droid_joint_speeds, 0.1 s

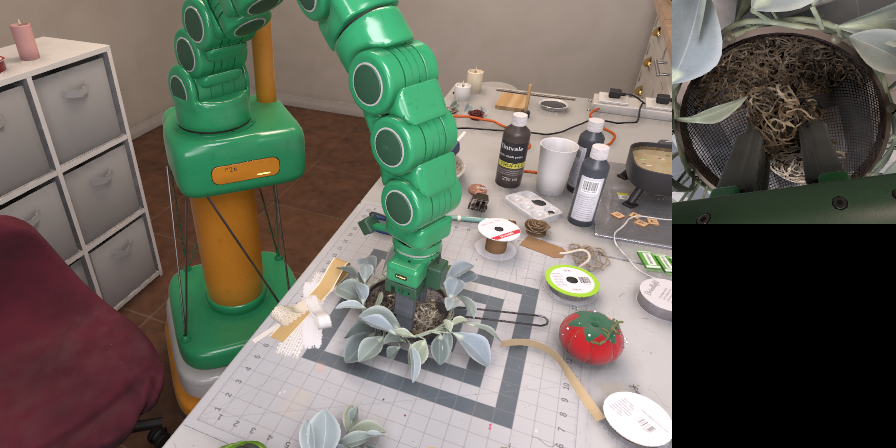R joints -24 18 8 20 -13 16 -19, 702 178 23, -1 -1 -100, -62 79 0, 28. Camera 1247 -147 595, -79 29 -54, 35 93 -1

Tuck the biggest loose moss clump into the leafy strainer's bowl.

[0.00, 0.00, 0.00, 0.00, 0.00, 0.00, 0.00, 0.49]
